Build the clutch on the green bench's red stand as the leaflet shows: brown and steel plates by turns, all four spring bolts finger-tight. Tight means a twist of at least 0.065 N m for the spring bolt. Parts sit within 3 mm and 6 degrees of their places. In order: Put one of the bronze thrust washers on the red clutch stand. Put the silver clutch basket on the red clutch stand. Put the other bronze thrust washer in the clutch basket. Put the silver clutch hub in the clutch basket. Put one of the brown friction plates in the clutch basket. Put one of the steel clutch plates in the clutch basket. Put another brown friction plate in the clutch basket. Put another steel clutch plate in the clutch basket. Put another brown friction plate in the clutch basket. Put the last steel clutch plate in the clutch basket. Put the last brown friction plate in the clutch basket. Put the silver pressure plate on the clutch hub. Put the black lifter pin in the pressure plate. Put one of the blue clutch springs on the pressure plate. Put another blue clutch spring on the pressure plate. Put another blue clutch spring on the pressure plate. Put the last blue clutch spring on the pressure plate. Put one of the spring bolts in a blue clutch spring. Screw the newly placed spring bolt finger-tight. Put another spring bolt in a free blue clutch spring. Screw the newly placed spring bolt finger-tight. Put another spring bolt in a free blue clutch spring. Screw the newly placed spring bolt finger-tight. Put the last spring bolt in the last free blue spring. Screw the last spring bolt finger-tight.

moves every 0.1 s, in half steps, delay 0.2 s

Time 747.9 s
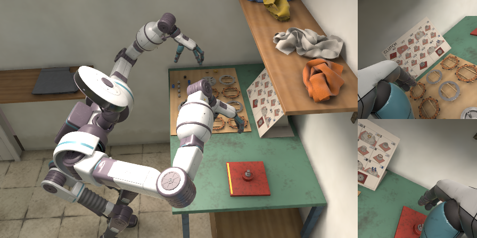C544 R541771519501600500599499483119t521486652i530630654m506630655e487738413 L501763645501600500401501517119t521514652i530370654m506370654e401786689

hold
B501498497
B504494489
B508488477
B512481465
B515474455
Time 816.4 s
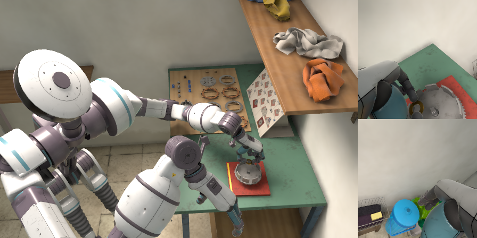C544 R520721378501600500575499434119t521486652i530630654m506630655e425723328 L571810495495599489400495500011t523466634i527423635m509445581e470796578

hold
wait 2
L498500499
L498502495500502500500
L498506490
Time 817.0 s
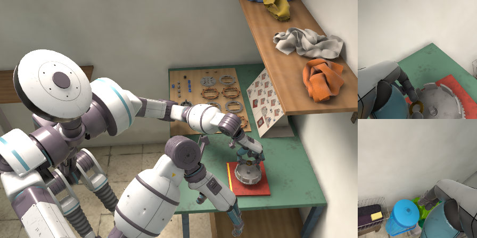C544 R520721378501600500575499434119t521486652i530630654m506630655e425723328 L571811495496599488400496500011t523466634i527423635m509445581e470797578

L499506488499502502500
L499506488497502501500
L498506490497504501500e504496502
L498506490t501498498
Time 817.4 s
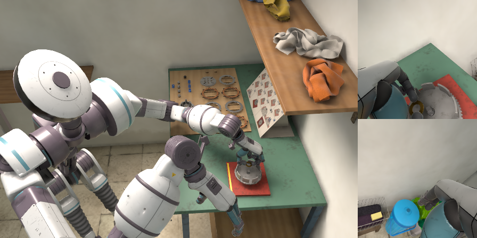C544 R520721378501600500575499434119t521486652i530630654m506630655e425723328 L571812493495599488400495501011t523466634i527423635m509445581e470797577

L500506491500502500500
L498506490498502499500
L498506490
R500500500 L498506490497502501500
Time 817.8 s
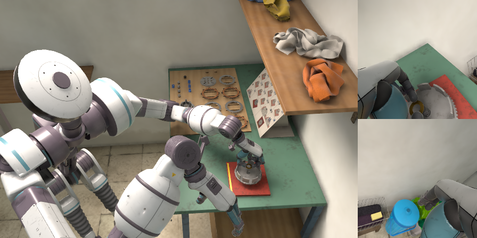C544 R520721378501600500575499434119t521486652i530630654m506630655e425723328 L571813491494599487400495503011t524466634i527423635m509445581e471797577

L501506489499502502500
L499508493
L500508496500502500500
L498510499
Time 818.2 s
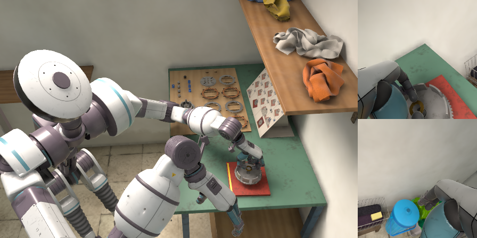C544 R520721378501600500575499434119t521486652i530630654m506630655e425723328 L570815489494599486400494505011t524466634i527423635m509445581e471798576

L500510500
L500508500
L500506500
L500504500
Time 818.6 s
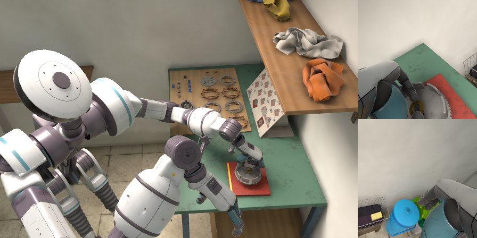C544 R520721378501600500575499434119t521486652i530630654m506630655e425723328 L570817488494599486400494505011t524466634i527423635m509445581e470798576

L500504500
hold
L500502500
L500502500
